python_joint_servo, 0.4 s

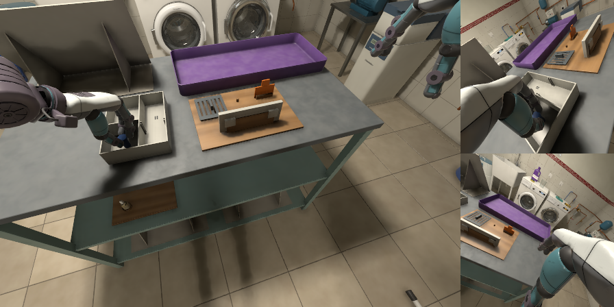R joints 58 125 -18 135 94 -43 42, 535 -413 240, 0 0 -100, 100 0 0, 119, tips 21 -14 152, 30 130 154, 6 130 155. L joints 118 69 -87 129 62 -58 41, 644 206 46, -1 -2 -100, -90 44 0, 13, tips 22 -41 153, 31 -74 154, 6 -76 153. Torso joints 286. Base. Camera 246 -14 446, 58 -11 -81, -19 -98 0
right.servo_j([1.012, 2.180, -0.310, 2.357, 1.640, -0.745, 0.740])
right.gripper.move(0.119)
right.move_thumb(0.021, -0.014, 0.152)
right.move_index(0.030, 0.130, 0.154)
right.move_middle(0.006, 0.130, 0.155)
left.servo_j([2.052, 1.204, -1.521, 2.251, 1.085, -1.005, 0.716])
left.gripper.move(0.013)
left.move_thumb(0.022, -0.041, 0.153)
left.move_index(0.031, -0.074, 0.154)
left.move_middle(0.006, -0.076, 0.153)
torso.move(0.286)
base.move(0.000, 0.000, 0.000)

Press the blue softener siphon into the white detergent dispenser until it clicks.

right.servo_j([1.014, 2.181, -0.311, 2.357, 1.642, -0.745, 0.738])
left.servo_j([2.059, 1.204, -1.510, 2.253, 1.106, -1.020, 0.710])
left.gripper.move(0.000)
left.move_thumb(0.024, -0.067, 0.143)
left.move_index(0.030, -0.061, 0.149)
left.move_middle(0.006, -0.066, 0.150)
